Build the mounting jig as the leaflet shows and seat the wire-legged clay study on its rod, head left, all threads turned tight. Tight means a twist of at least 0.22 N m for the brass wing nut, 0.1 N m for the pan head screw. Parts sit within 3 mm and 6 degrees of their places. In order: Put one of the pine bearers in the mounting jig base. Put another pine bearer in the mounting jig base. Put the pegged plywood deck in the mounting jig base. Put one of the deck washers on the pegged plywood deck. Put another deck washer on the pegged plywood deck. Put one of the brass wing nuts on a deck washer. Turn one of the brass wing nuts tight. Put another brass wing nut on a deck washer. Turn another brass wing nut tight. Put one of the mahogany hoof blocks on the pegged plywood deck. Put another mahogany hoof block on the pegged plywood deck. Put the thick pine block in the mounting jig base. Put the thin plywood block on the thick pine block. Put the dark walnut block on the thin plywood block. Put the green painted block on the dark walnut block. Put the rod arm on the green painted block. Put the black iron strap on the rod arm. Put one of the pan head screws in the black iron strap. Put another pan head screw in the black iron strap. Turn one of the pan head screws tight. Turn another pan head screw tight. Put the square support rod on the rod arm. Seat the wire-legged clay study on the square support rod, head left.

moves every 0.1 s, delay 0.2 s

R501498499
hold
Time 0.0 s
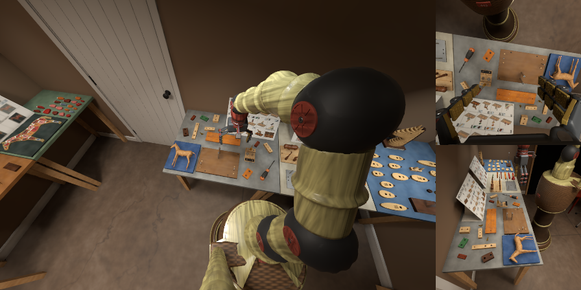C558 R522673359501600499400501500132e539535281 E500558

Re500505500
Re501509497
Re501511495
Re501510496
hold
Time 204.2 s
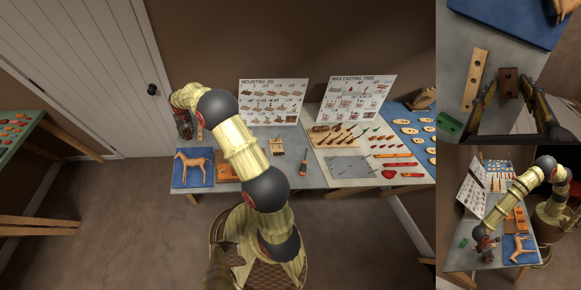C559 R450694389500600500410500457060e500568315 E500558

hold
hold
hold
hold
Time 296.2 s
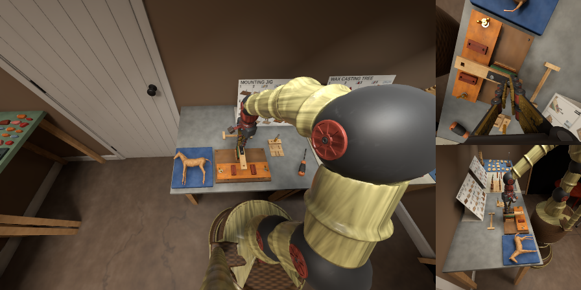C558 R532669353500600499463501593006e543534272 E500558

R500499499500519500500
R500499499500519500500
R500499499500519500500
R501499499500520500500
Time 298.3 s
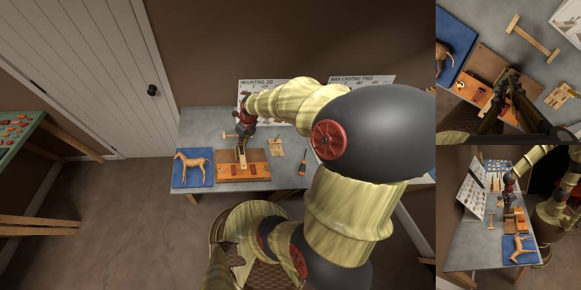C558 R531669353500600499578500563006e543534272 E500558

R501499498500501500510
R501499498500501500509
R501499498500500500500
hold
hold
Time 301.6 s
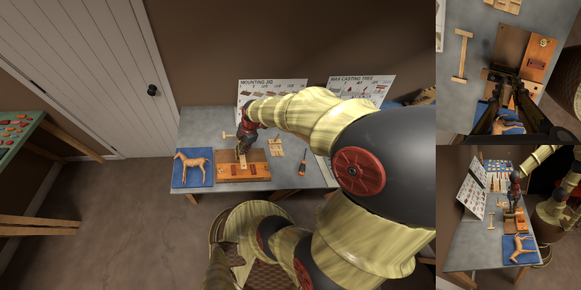C558 R532666343501600499551499414016e544532262 E500558

R501502498500446500500
R500502499500450500491
R500500499500468500500
R501499499500487500500
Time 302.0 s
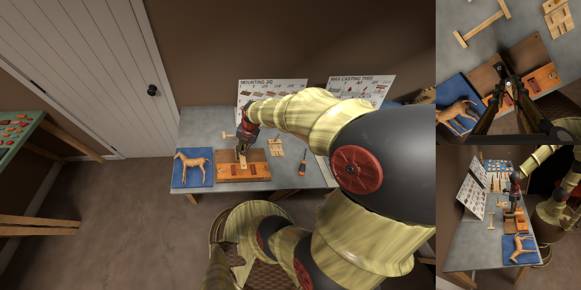C558 R532668343501600499596499473016e544532263 E500558

hold
hold
hold
hold
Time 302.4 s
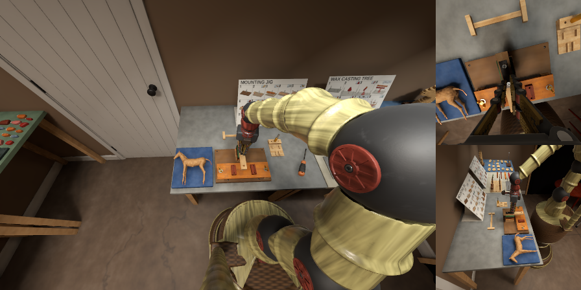C558 R532668343501600499599499484008e544532263 E500558

hold
R501499499500523500500
R501499499501545500500
R502499500501556500500
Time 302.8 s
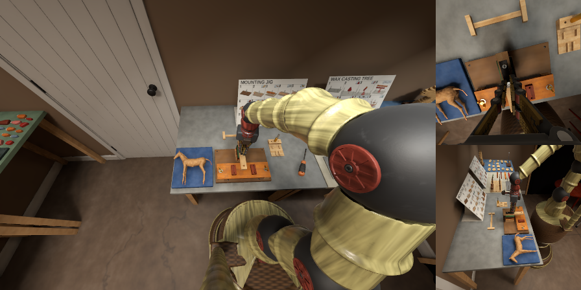C558 R532668343501600499596499473007e544532263 E500558

R502499500500556500500
R502499500500557500500
R502499499500557500500
R502499499501557500500
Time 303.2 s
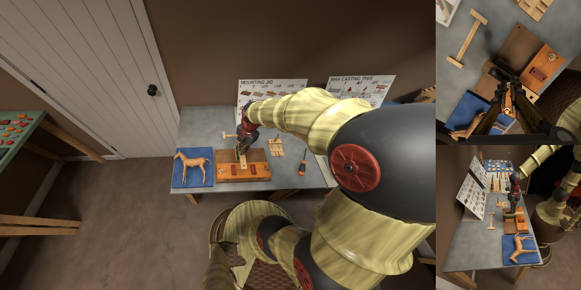C558 R532668343501600499547498412007e544532263 E500558

R502499499500556500500
R502499499500556500500
R502499499500557500500
R502499499500557500500
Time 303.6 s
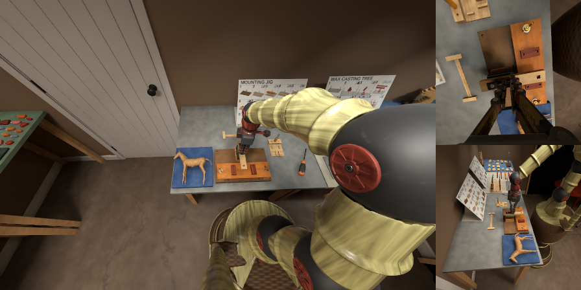C558 R532668343500600499469499405007e544532263 E500558

R502499498500556500500
R502499498500556499500
R502499498500557499500
R502499498500557500500
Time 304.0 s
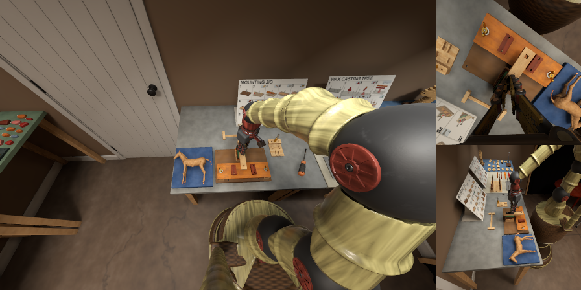C558 R532668343500600499410500457007e544532263 E500558

R502499498501557500500
R501499498500556500500
R501499498500556500500
R501499498500557500500
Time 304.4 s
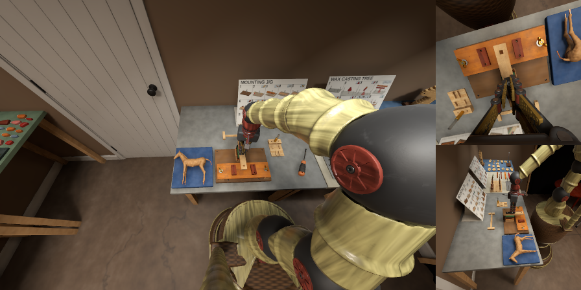C558 R532668343500600499411501545007e544532263 E500558

R501499498500557499500
R501499498500556499500
R501499498500556500500
R501499499500557500500
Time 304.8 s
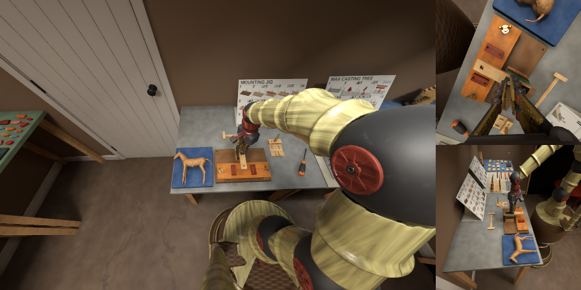C558 R532668342501600499472501596007e544532263 E500558

R500499499500557500500
R500499499500557499500
R500499499500556499500
R501499499500556500500
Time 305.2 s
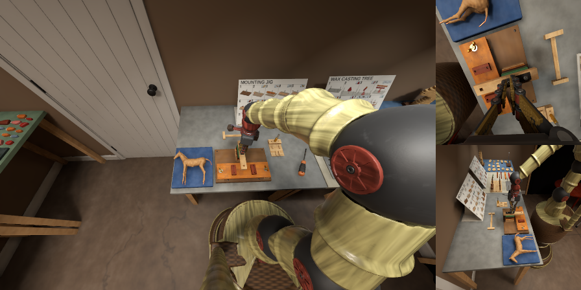C558 R532668342500600499542501591007e544532263 E500558

R501499500500553500500
R501499500500534500500
R501499499500514500500
hold
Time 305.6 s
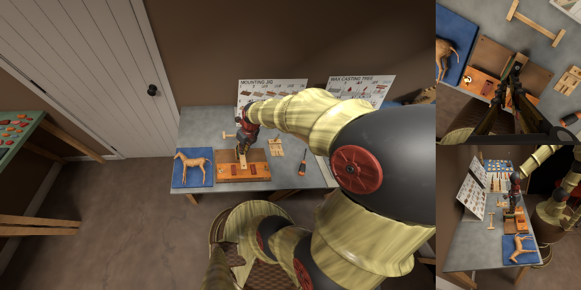C558 R532668342500600499591500542007e544532263 E500558

hold
R501499499500498499509
R501499499500494500500
R501499499500476500500
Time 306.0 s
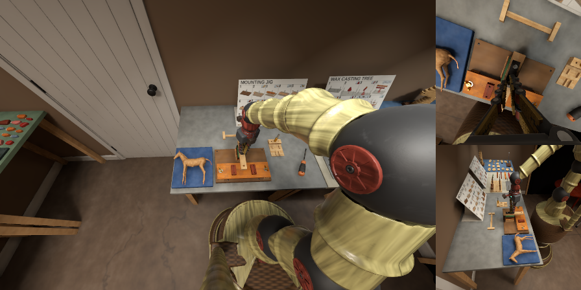C558 R532668342501600499590500543007e544532263 E500558

R502499499500456500500
R502499499500445500500
R502499499500443501500
R501499498500443501500
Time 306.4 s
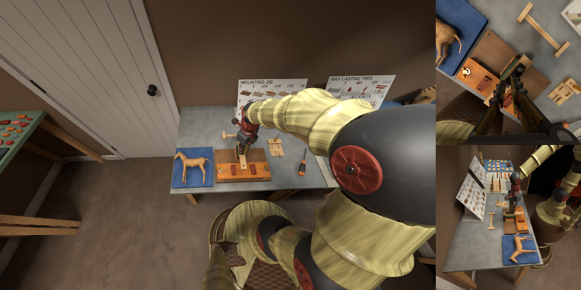C558 R532668342501600499557500582016e544532263 E500558

R501498498500443500500
R502498499500443500500
R502498500500443500500
R502499499500444500500
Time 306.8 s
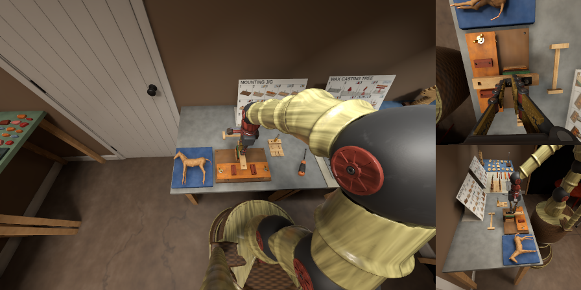C558 R532668342501600499470501595016e544532263 E500558

R501499499500444500500
R501499499500443500500
R501499500499443500500
R502498500499443500500
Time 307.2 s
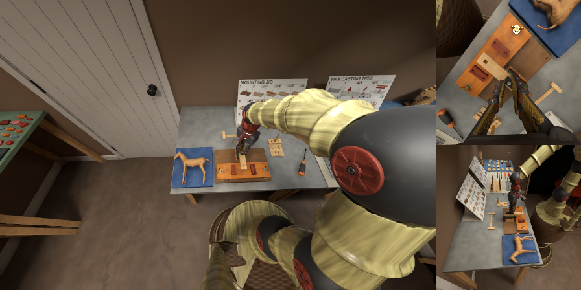C558 R532668342501600499410501543016e544532263 E500558

R501498500500443501500
R501498500500443501500
R501499499500444500500
R501499500500444500500
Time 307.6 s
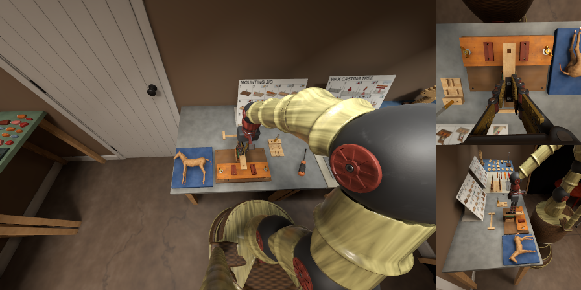C558 R532668343501600499407500464016e544532263 E500558

R500499500500443500500
R500498500500443501500
R500498499500443501500
R501498499500443500500
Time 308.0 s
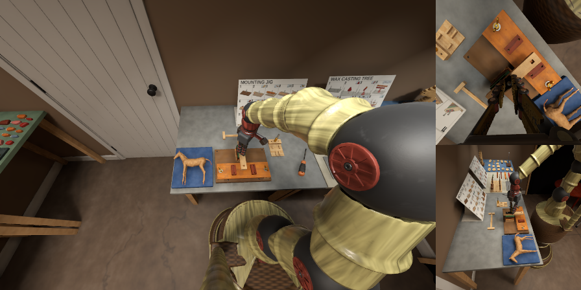C558 R532668343500600498462499407016e544532263 E500558

R501499499500443500500
R500499499500444500500
R500499499500444501500
R500498498500443501500
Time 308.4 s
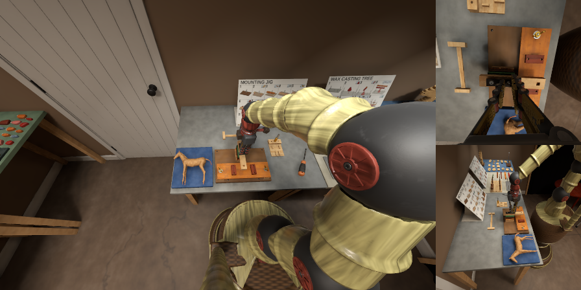C558 R532668343501600498541498409016e544532264 E500558

R501498498500443501491
R501498498500443500500
R501499499500447500500
R500499499500466500500
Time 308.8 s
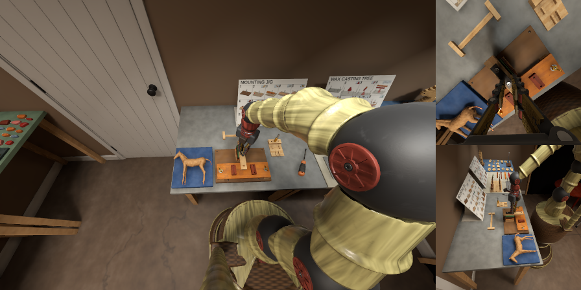C558 R532668343501600498591499458016e544532263 E500558

R501499499500487501500
hold
R501498499501500500500
hold
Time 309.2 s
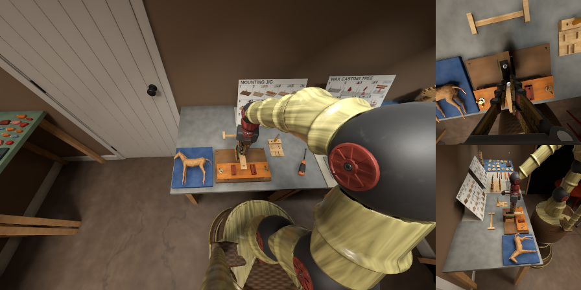C558 R532668343500600498599499487008e544532263 E500558

hold
R501498499500523500500
R501498499500546500500
R501498500500556500500
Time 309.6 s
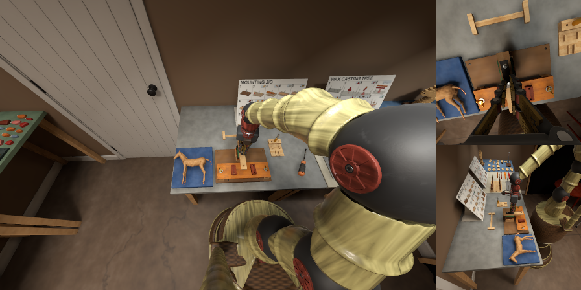C558 R532668343501600499594499467007e544532263 E500558

R502498500500557500500
R502498500500557500500
R502498499500557500500
R502498499500557500500
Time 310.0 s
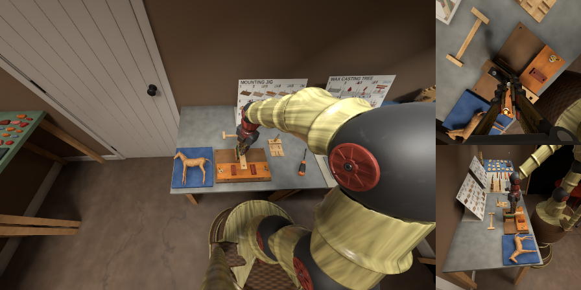C558 R532668343501600498541498409007e544532264 E500558

R502498499501557500500
R502498499500557499500
R502498499500557499500
R502498499500557500500
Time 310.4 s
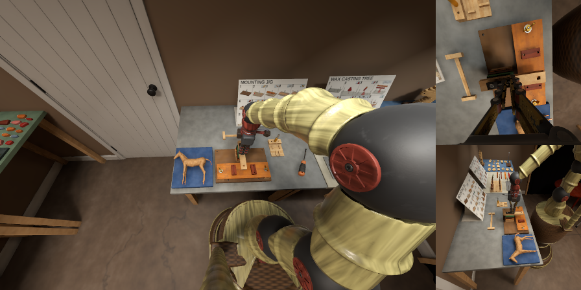C558 R532668343501600499461499408007e544532263 E500558

R502498499501557500500
R502499499500557500500
R502499499500557500500
R502499498500557500500
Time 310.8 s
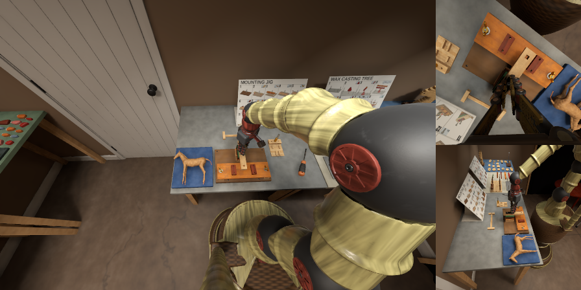C558 R532668343500600499406500465007e544532263 E500558

R502499498500557500500
R502499498500557499500
R501499498500557499500
R501499498500557500500
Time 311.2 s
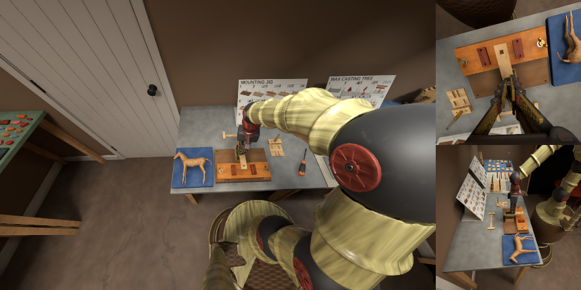C558 R532668342500600499406501535007e544532263 E500558

R501499498501557500500
R501499498500557500500
R501499498500557500500
R501499499500557500500
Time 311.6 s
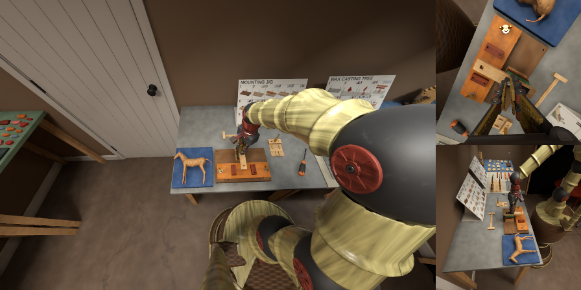C558 R532668342500600499462501592007e544532263 E500558

R501499499500557499500
R501499499500557499500
R501499499500557500500
R501499499500557500500
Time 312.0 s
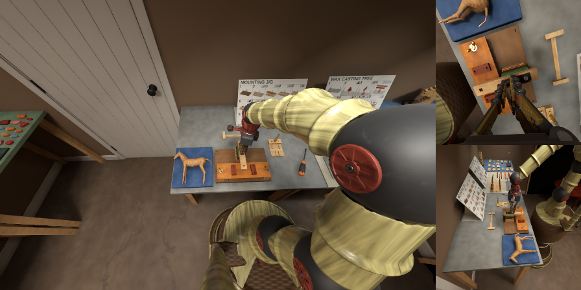C558 R532668342501600499550501586007e544532263 E500558

R501499499500553500500
R501499499500534499500
R501499499500514499500
hold
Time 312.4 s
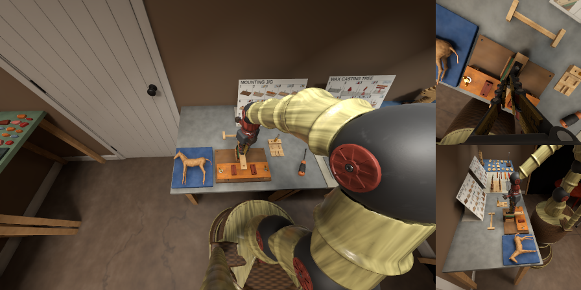C558 R532668342500600499590500543007e544532263 E500558

hold
R501499499500498500509
R501499499500494500500
R501498498500476500500
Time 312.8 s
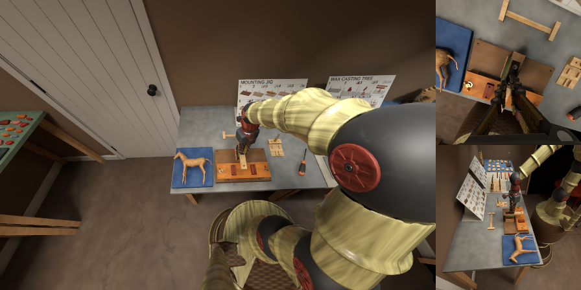C558 R532668342501600499591500542007e544532263 E500558

R502498498500456500500
R502498498500445501500
R502498499500443501500
R501498499500443500500
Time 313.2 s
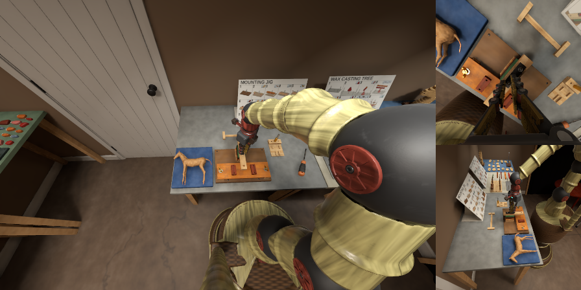C558 R532668342501600499558501582016e544532263 E500558

R501498499500443500500
R501499499500443500500
R502499499500443500500
R502499499500444500500
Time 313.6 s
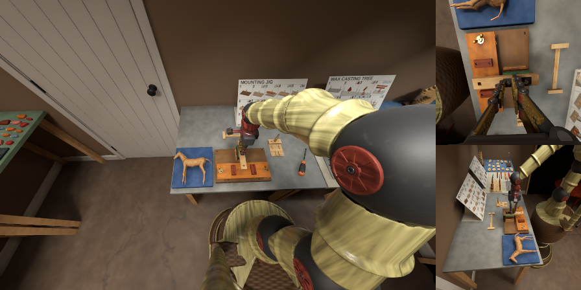C558 R532668342501600499480501598016e544532263 E500558

R502498499499444501500
R502498500499443501500
R501498500500443500500
R501499500501443500500
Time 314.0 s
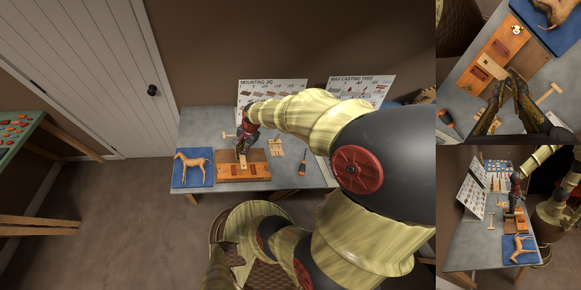C558 R532668342500600498415501552016e544532263 E500558

R501499499500443500500
R501499499500443500500
R501498500500443500500
R501498500500443500500
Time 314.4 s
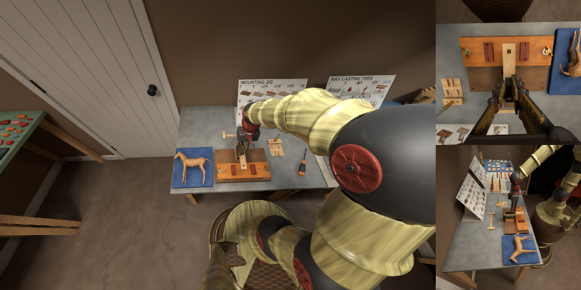C558 R532668343501600499407500464016e544532263 E500558

R501498500500443500500
R500499500500443500500
R500499499500444500500
R500499499500444500500
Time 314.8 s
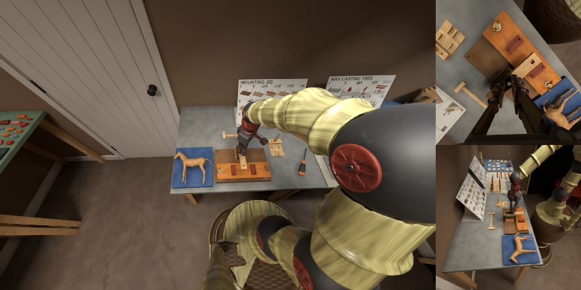C558 R532668343501600499463500407016e544532263 E500558

R500498499500443501500
R500498499499443501500
R501498499500443500500
R501499499500443500500
